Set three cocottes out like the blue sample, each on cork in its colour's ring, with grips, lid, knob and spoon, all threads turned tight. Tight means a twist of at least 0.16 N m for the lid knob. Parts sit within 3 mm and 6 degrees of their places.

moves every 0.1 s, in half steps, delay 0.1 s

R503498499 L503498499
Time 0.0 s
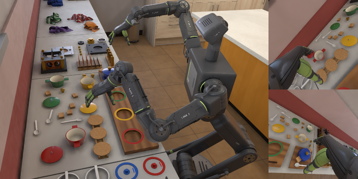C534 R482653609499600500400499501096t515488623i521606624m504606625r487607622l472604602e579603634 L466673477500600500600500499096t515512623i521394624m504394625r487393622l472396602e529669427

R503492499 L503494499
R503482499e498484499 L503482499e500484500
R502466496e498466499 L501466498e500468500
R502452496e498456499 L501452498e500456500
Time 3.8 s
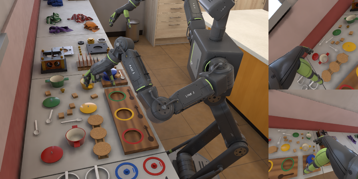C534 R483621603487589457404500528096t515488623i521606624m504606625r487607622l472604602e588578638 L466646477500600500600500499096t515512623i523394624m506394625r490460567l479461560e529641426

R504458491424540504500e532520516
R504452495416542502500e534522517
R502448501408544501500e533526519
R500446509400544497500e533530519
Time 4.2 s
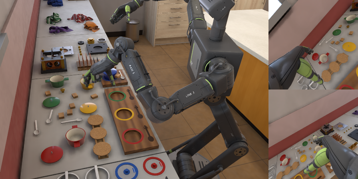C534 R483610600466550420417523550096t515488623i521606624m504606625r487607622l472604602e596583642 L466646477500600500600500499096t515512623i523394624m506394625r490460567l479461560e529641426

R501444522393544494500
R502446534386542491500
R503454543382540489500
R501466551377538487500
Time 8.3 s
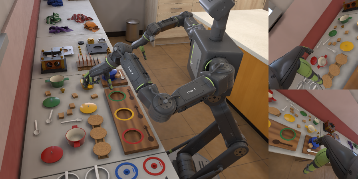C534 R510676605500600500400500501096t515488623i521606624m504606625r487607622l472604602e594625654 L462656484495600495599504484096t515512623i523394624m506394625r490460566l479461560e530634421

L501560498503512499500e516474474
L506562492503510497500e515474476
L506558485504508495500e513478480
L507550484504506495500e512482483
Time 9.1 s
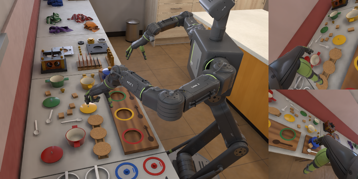C534 R510676605500600500400500501096t515488623i521606624m504606625r487607622l472604602e594625654 L464678481500600499596500473096t515512623i523394624m506394625r490460566l479461560e535625414

hold
hold
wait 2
L503496497
L505496498
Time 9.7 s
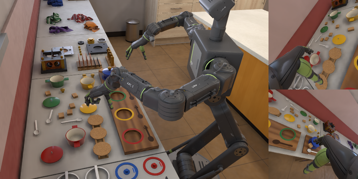C534 R510676605500600500400500501096t515488623i521606624m504606625r487607622l472604602e594625654 L464679481500600500596500473096t515512623i523394624m506394625r490460566l479461560e535625414

hold
hold
L502512496
L502530496
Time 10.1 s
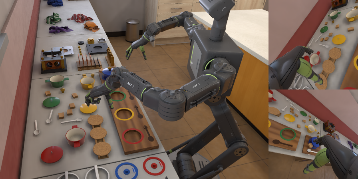C534 R510676605500600500400500501096t515488623i521606624m504606625r487607622l472604602e594625654 L464680481500600500596500473096t515512623i523394624m506394625r490460566l479461560e536626413

L501552498501500498500
L503570499
L503584499
L502592496e494540513
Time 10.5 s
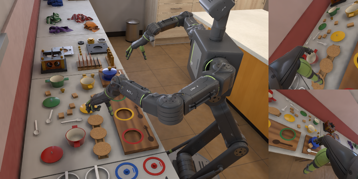C534 R510676605500600500400500501096t515488623i521606624m504606625r487607622l472604602e594625654 L464694481501600500596499473096t515512623i523394624m506394625r490460566l479461560e535633415

L502592496e497538512
L503582499
L503566499
L503548499
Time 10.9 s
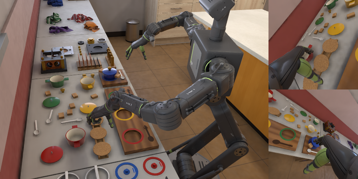C534 R510676605500600500400500501096t515488623i521606624m504606625r487607622l472604602e594625654 L464711480501600500596499473096t515512623i523394624m506394625r490460566l479461560e535639417

L503524499
hold
hold
hold
hold
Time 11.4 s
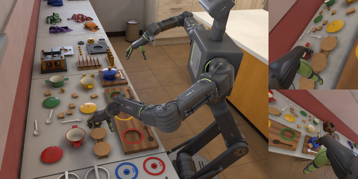C534 R510676605500600500400500501096t515488623i521606624m504606625r487607622l472604602e594625654 L464716481500600500596500473096t515512623i523394624m506394625r490460566l479461560e535643418

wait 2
L493510501
L482524505
L482536507
L484538506499500502500
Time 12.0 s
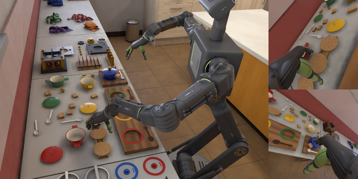C534 R510676605500600500400500501096t515488623i521606624m504606625r487607622l472604602e594625654 L461721482501600500596499473096t515512623i523394624m506394625r490460566l479461560e533646421

L493532501
L498522499
L503512499
hold
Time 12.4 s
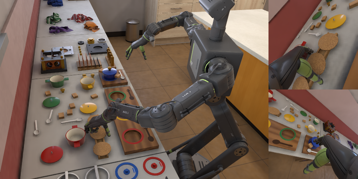C534 R510676605500600500400500501096t515488623i521606624m504606625r487607622l472604602e594625654 L460727482500600500596500473096t515512623i523394624m506394625r490460566l479461560e532649424

hold
hold
Lt500489501i500508501m500512500
hold
Lt500493501i500507501m500505500
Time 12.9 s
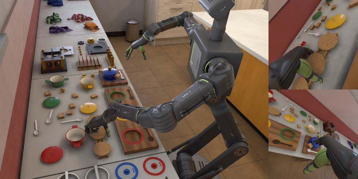C534 R510676605500600500400500501096t515488623i521606624m504606625r487607622l472604602e594625654 L460727482500600500596500473087t515504624i523401625m506403625r490460566l479461560e533649424

Lt500499500i501500500
Lt500494501i500502500m500503500r500500498l500500499
Lt500491502i500503501m500505500r500500497l500500497
Lt500492501r500500497
Lt500492501i500504501m500505500r500500497l501500497
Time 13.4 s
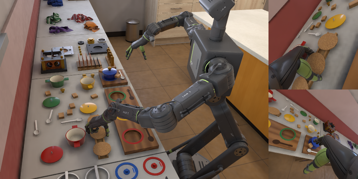C534 R510676605500600500400500501096t515488623i521606624m504606625r487607622l472604602e594625654 L460727482500600500596500473086t515503624i524402625m506403625r490460565l479461558e533649424

Lr500500497
Lr500500497l501499498
L503490497r500500497l500500498
L506476496e500482491
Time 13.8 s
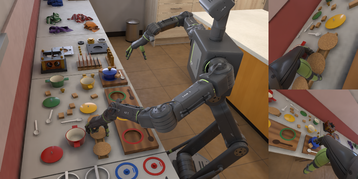C534 R510676605500600500400500501096t515488623i521606624m504606625r487607622l472604602e594625654 L460727482500600500596500473085t515503625i524403626m506403625r490460561l479460555e533649424

L521468492r500499498l500499498e508478477
L551468483e522482460
L575472474e538486445
R503496497 L590476470i499504500r500499499e549488439
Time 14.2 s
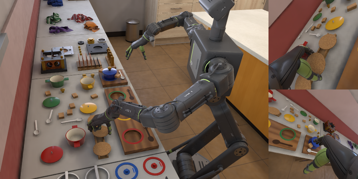C534 R510676605500600500400500501096t515488623i521606624m504606625r487607622l472604602e594625654 L467720480500600500596500473085t515503625i524403626m506403625r490459559l479459553e538645415

L597480469e555490441
L597482469e557488444
L594484470
L589484472
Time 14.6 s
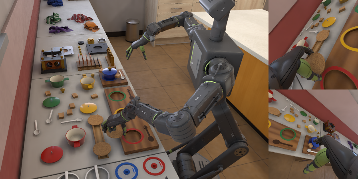C534 R510676605500600500400500501096t515488623i521606624m504606625r487607622l472604602e594625654 L485717474499600500596501473085t515503625i523403625m506403625r490459558l479459552e547643405

L577484475
L561488481
L538492488
L516496494
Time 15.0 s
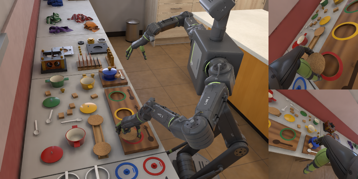C534 R510676605500600500400500501096t515488623i521606624m504606625r487607622l472604602e594625654 L503714468499600500596500473085t515503625i523403625m506403625r490459558l479459552e560641396

hold
L502500501
hold
hold
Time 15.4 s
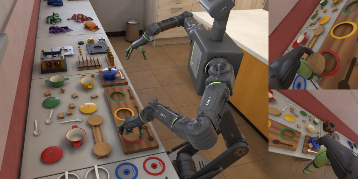C534 R510676605500600500400500501096t515488623i521606624m504606625r487607622l472604602e594625654 L503714468500600500596500473085t515503625i523403625m506403625r490459558l479459552e560641396

hold
hold
L505508513
L509520530
L511528535
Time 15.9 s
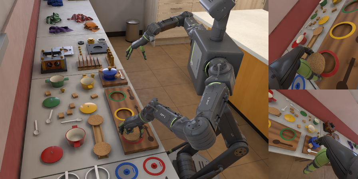C534 R510676605500600500400500501096t515488623i521606624m504606625r487607622l472604602e594625654 L504716471500600500596500473085t515503625i523403625m506403625r490459558l479459552e558643398

L511528535e476524520
L507528523e479516517
L505524509e491512509
L504512502
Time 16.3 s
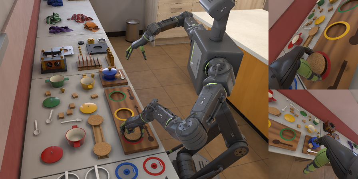C534 R510676605500600500400500501096t515488623i521606624m504606625r487607622l472604602e594625654 L505722476500600500596500473085t515503625i523403625m506403625r490459558l479459552e554647401

hold
hold
hold
Lt500496500i500502500m500502500
Lt500499500i500500501m500500501
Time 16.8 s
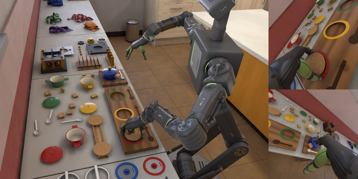C534 R510676605500600500400500501096t515488623i521606624m504606625r487607622l472604602e594625654 L506723477500600500596500473085t515503624i523403625m506403625r490459558l479459552e554648402

Lt500502500i500498500m500498500
Lt500504500i500496500m500496500
Lt500508499i500493499m500490500r500500502l500500502
Li500494499m500492500l500501504
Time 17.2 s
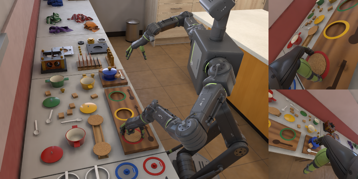C534 R510676605500600500400500501096t515488623i521606624m504606625r487607622l472604602e594625654 L506723477500600500596500473093t515507624i523399625m506400625r490459558l479459553e554648402

Lr500503504
Lr500502504l500500503
Ll500500502
Lr500500502l500500502
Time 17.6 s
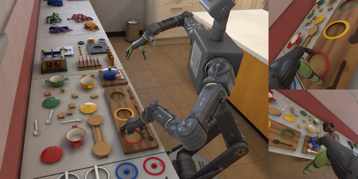C534 R510676605500600500400500501096t515488623i521606624m504606625r487607622l472604602e594625654 L506723477500600500596500473096t515512623i523394624m506393625r490461563l478460557e554648402

L501488498m501500500r500500502
L501472498
L499448497r500499502l501501501
L492426494
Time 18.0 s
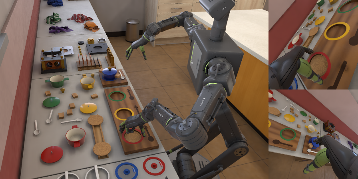C534 R510676605500600500400500501096t515488623i521606624m504606625r487607622l472604602e594625654 L505719476500600500596500473096t515512623i523394624m507393625r490461565l478460559e554646401

L471428481
L442452459
L420476445
L410490441e495476498
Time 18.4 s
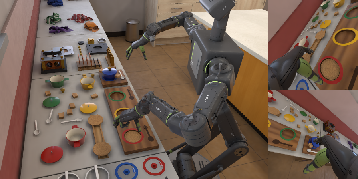C534 R510676605500600500400500501096t515488623i521606624m504606625r487607622l472604602e594625654 L494706469500600500596500473096t515512623i523394624m507393625r491460566l479461559e555638398

L409496440e488480503
L409498438e483486508
L416508443
L426526450502500501500
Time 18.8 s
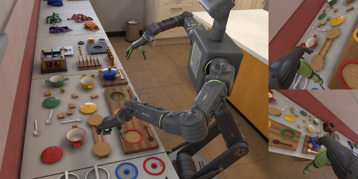C534 R510676605500600500400500501096t515488623i521606624m504606625r487607622l472604602e594625654 L474707456500600500596500473096t515512623i523394624m507393625r491460566l479461559e551635400

L446540463
L474548480
L496538494
L503516499
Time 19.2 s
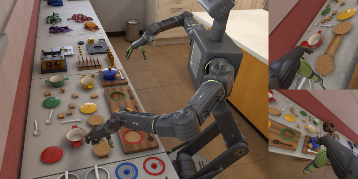C534 R510676605500600500400500501096t515488623i521606624m504606625r487607622l472604602e594625654 L466715451501600501596500473096t515512623i523394624m507393625r491460566l479461559e548638403

hold
hold
hold
hold
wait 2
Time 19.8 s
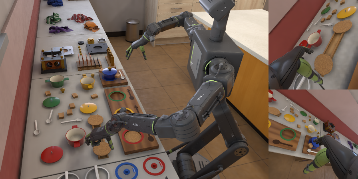C534 R510676605500600500400500501096t515488623i521606624m504606625r487607622l472604602e594625654 L466716451500600501596500473096t515512623i523394624m507393625r491460566l479461559e548639403

L505510509
L507524518498500499500
L508534521
L507538518
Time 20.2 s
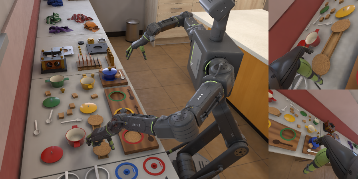C534 R510676605500600500400500501096t515488623i521606624m504606625r487607622l472604602e594625654 L467721454501600500596499473096t515512623i523394624m507393625r491460566l479461559e546642405

L507534510
L503524503
L503512499
hold
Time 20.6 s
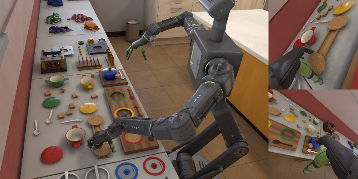C534 R510676605500600500400500501096t515488623i521606624m504606625r487607622l472604602e594625654 L467727455501600500596499473096t515512623i523394624m507393625r491460566l479461559e546645407

hold
hold
Lt500488501i500512501m500512500
Lt500496501i500502501m500503500r500500499
Lt500496501i500502500m500503500r499500500
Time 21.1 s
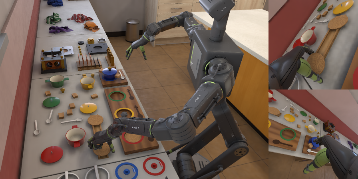C534 R510676605500600500400500501096t515488623i521606624m504606625r487607622l472604602e594625654 L467727455501600500596499473091t515507624i523402626m507400625r491460566l479461559e546645407

Lt500498501i500503500m500505500
Lt500497500i500506500m500505500
Lt500502500i501495499m500505500
Lt500498501m499500500
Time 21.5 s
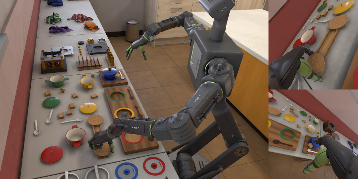C534 R510676605500600500400500501096t515488623i521606624m504606625r487607622l472604602e594625654 L467727455501600500596499473088t515506624i523403627m507403625r490460566l479461559e546645407

Lt500493502i500498500m500502500r500500497l500500498
hold
Lt500495501m500503500r500500497l501500497
Lr500500497
